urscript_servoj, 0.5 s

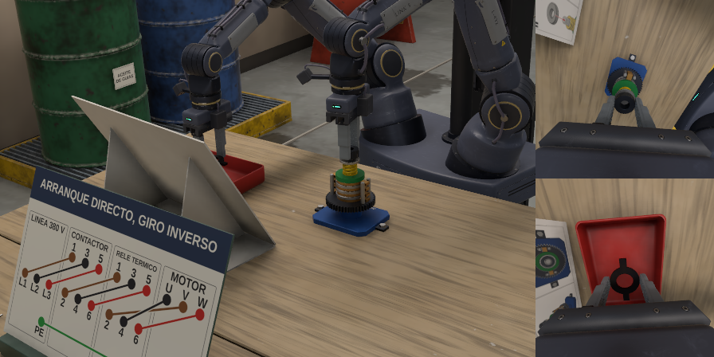R joints 2 42 10 73 -28 70 -87, 568 -213 68, 0 0 -100, -97 -23 0, 53. L joints -56 35 -56 90 9 71 117, 466 137 155, 0 0 -100, -90 -43 0, 35. Torso joints 474. Base. Camera 1456 1233 759, -53 -74 -41, -79 60 -6
servoj([0.0310, 0.7312, 0.1662, 1.2748, -0.4915, 1.2213, -1.5146]) # right
rq_move(133) # right
servoj([-0.9745, 0.6106, -0.9795, 1.5636, 0.1519, 1.2384, 2.0452]) # left
rq_move(175) # left
set_torso([0.474])
set_base([0.000, 0.000, 0.0000])

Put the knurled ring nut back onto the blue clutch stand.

servoj([0.0304, 0.7308, 0.1663, 1.2737, -0.4915, 1.2231, -1.5145]) # right
rq_move(152) # right
servoj([-0.7905, 0.5044, -0.6683, 1.5701, -0.0458, 1.2215, 1.0248]) # left
rq_move(198) # left
set_base([0.000, 0.000, -0.0002])
